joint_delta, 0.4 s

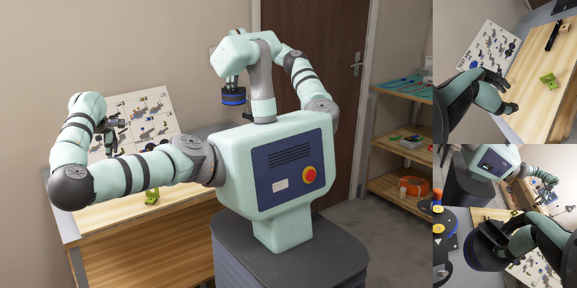R joints 117 54 -88 50 -87 140 31, 550 -205 280, 0 0 -100, -59 81 0, 28, tips 13 19 104, 20 60 105, 6 60 105. L joints 117 134 -84 135 136 -78 24, 341 360 229, 0 -1 -100, -91 42 0, 32, tips 12 -17 105, 20 -62 106, 6 -62 105. Torso joints 192. Base. Camera -696 574 692, 80 -44 -41, -50 -86 -5

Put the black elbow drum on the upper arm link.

R521587546452512405796485t501525491i499487497m499487495 L500499499499499500500501t500501500m500500500 B500500500
